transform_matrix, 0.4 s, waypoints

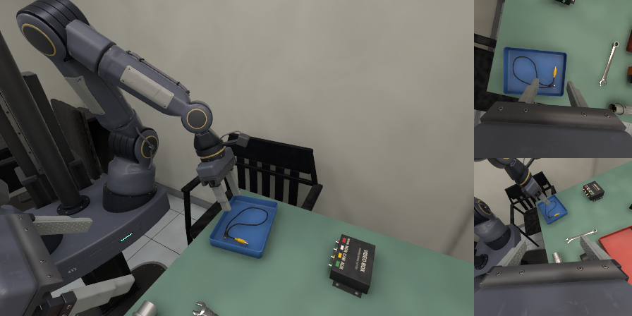R 459 -33 279, -14 76 -64, 98 1 -20, 110. L 394 272 142, 32 7 -95, 38 -92 6, 57. Camera 752 -55 539, -61 61 -50, 73 68 -6
right matrix: 0.144 0.980 -0.138 0.459 0.653 0.011 0.758 -0.033 0.744 -0.200 -0.638 0.279; gripper: 0.110
left matrix: 0.870 0.377 0.318 0.394 0.375 -0.924 0.070 0.272 0.320 0.058 -0.946 0.142; gripper: 0.057

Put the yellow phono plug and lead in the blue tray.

right matrix: 0.144 0.980 -0.136 0.459 0.653 0.010 0.758 -0.033 0.744 -0.198 -0.638 0.279
left matrix: 0.870 0.377 0.318 0.380 0.375 -0.924 0.068 0.273 0.319 0.060 -0.946 0.160; gripper: 0.110
